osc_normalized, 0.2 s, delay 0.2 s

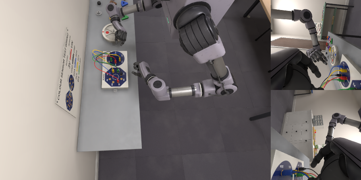R 284 -161 924, 34 71 -62, -73 61 29, 11, tips 15 29 125, 22 65 126, 5 44 73, -11 40 65, -27 38 58. L 216 93 989, 68 -40 -61, 27 91 -30, 11, tips 15 -29 125, 22 -65 126, 5 -44 74, -11 -40 66, -27 -38 59. Base. Camera 322 551 1812, -11 -37 -92, -99 14 6

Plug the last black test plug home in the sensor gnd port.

[-0.126, -0.018, 0.135, 0.000, 0.000, 0.000, 0.78, 0.000, 0.000, 0.000, 0.000, 0.000, 0.000, 0.000, 0.000, 0.000, 0.000, 0.000, 0.000, 0.000, 0.000, 0.000, 0.000, 0.000, 0.000, 0.000, 0.000, 0.000, 0.78, 0.000, 0.000, 0.000, 0.000, 0.000, 0.000, 0.000, 0.000, 0.000, 0.000, 0.000, 0.000, 0.000, 0.000, 0.000, 0.000, 0.000, 0.000]
